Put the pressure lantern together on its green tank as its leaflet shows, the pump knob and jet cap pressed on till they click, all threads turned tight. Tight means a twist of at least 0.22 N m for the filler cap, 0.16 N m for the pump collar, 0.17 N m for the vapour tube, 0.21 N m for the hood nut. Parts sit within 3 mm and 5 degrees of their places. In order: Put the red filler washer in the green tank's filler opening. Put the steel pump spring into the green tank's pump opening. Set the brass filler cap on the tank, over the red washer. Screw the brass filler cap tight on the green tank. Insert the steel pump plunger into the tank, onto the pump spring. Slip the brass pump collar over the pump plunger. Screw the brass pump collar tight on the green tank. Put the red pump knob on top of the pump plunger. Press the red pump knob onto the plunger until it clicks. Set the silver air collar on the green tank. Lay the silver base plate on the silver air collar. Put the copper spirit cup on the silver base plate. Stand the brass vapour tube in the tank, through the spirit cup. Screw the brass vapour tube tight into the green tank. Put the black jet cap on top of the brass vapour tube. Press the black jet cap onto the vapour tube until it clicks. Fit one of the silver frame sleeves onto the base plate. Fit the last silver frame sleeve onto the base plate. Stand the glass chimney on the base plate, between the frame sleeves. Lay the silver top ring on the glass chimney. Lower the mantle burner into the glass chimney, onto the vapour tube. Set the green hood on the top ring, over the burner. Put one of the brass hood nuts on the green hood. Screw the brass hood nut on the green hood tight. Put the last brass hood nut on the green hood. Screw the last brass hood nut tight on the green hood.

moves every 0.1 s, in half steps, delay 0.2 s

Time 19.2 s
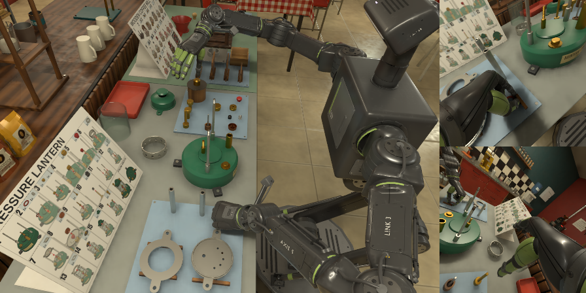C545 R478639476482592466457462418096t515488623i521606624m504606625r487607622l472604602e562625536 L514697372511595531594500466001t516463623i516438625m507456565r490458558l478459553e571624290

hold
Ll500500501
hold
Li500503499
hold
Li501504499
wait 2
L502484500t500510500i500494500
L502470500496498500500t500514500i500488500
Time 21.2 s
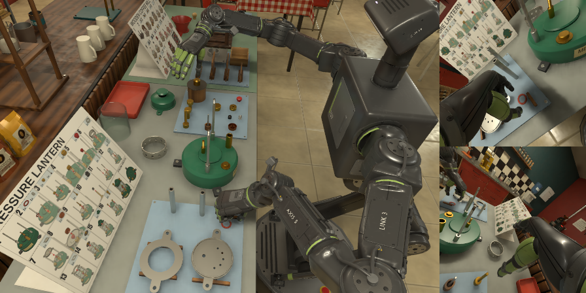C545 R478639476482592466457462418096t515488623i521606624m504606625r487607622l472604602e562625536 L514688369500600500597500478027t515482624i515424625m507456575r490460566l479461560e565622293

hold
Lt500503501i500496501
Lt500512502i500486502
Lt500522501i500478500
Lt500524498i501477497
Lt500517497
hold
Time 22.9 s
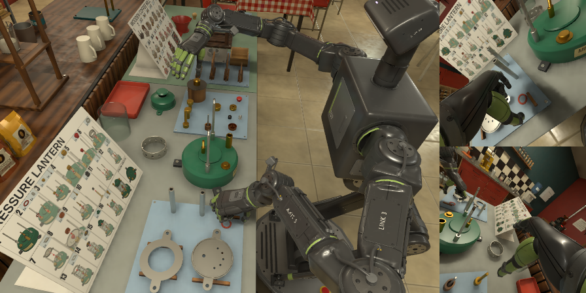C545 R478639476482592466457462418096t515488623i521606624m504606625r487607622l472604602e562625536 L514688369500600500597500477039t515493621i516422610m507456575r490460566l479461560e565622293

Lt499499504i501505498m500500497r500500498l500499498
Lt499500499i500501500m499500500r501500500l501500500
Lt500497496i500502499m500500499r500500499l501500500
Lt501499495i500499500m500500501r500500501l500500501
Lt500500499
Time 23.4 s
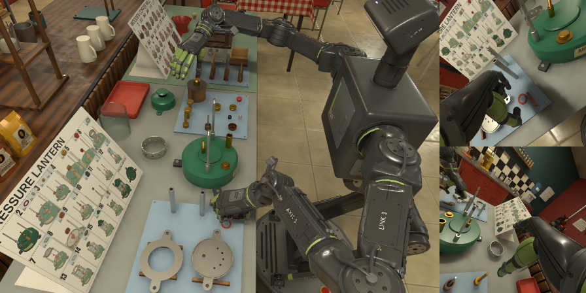C545 R478639476482592466457462418096t515488623i521606624m504606625r487607622l472604602e562625536 L514688369500600500597500477029t516485612i516426607m507456573r490460565l478461559e565622293

Lt500500501i500501500r500499500l500500499
Lt500499500i500499501r500500501l501500500
hold
Lt500499498l500500501
hold
Lr500500499
L502500500
L500514500
L496528500
L494534501
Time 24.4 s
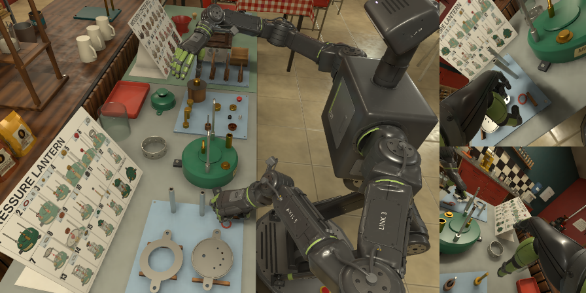C545 R478639476482592466457462418096t515488623i521606624m504606625r487607622l472604602e562625536 L514688369500600500597500477027t516482606i516424608m506456574r490460566l479461560e565622293

L494532501
L498526500
L500518500e491502507
L500508500
hold
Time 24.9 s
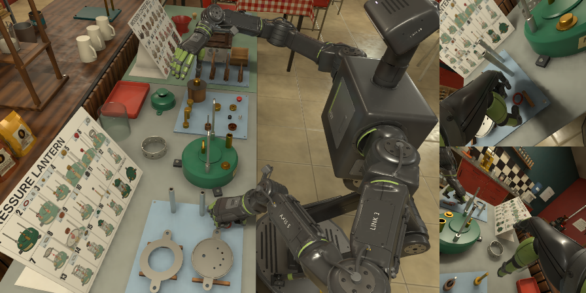C545 R478639476482592466457462418096t515488623i521606624m504606625r487607622l472604602e562625536 L513697369501600500597499477027t516482606i516424608m506456574r490460566l479461560e562625294

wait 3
L502500500
L502506500
L500510500
L500510500500500502500
L502508500
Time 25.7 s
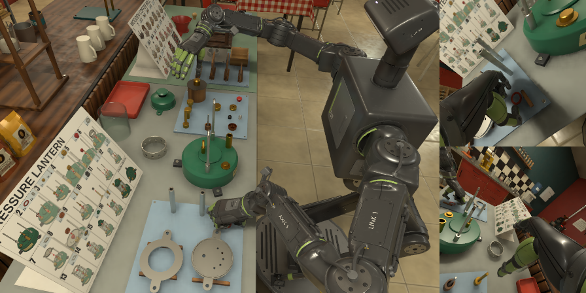C545 R478639476482592466457462418096t515488623i521606624m504606625r487607622l472604602e562625536 L512699369501600500597499477027t516482606i516424608m506456574r490460566l479461560e562625295

L502508500
L500508500
L502508498500498500500
L502506498
L502498500500500500500
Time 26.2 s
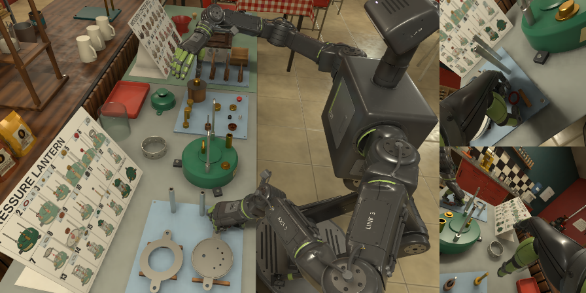C545 R478639476482592466457462418096t515488623i521606624m504606625r487607622l472604602e562625536 L512701369500600500597500477027t516482606i516424608m506456574r490460566l479461560e561626295

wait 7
L502500500i499501500
hold
hold
hold
Lt501496500i501505500
hold
Li501505500
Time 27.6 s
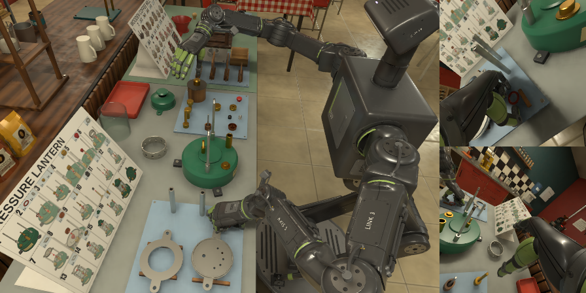C545 R478639476482592466457462418096t515488623i521606624m504606625r487607622l472604602e562625536 L512702369500600500598500478026t516482606i516425608m506456574r490460566l479461560e561627295

Lt500498500i500505500
Li500505500
Lt500497500i500505500
Lt501496500i501505500
Lt501500500i500500501
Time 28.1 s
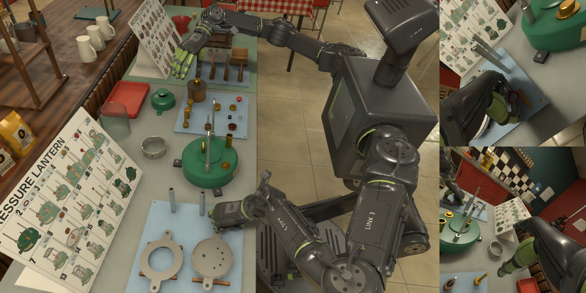C545 R478639476482592466457462418096t515488623i521606624m504606625r487607622l472604602e562625536 L512702369500600500598500478017t517477606i517434607m506456574r490460566l479461560e561627295

L502500500t500498499i500502499m500500499r500500499l500500499
Lt500496498i501503498m500500497r500500497l501500497
Lt500497499
Lt500496499i501505499m500500497r500500497l501500497
Lt500497499m500500497r500500497
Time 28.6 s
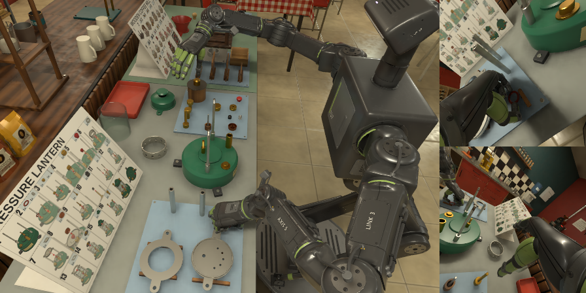C545 R478639476482592466457462418096t515488623i521606624m504606625r487607622l472604602e562625536 L512702369500600500598500478016t517476607i517434607m506456573r490460565l479461559e561627295

Lm500500497r500500497l500500498
hold
Lm500500497r500499498l500499498
hold
hold
Lm500500498r499499499l500499499
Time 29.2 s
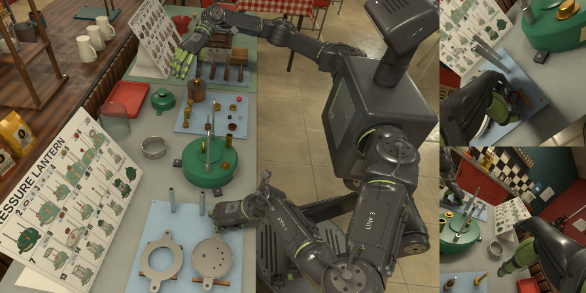C545 R478639476482592466457462418096t515488623i521606624m504606625r487607622l472604602e562625536 L512702369500600500598500478015t517475607i518434608m506456567r490460560l479460554e561627295

L502500498
hold
Lr500499499l500500499
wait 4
L502492500
L502486500
L500488500
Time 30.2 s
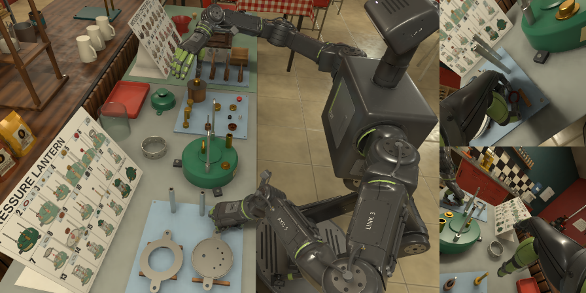C545 R478639476482592466457462418096t515488623i521606624m504606625r487607622l472604602e562625536 L512702369500600500598500478015t517475607i518434608m506456564r490458558l478459552e561627295

hold
hold
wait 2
L502490500
L502484500
L502478500
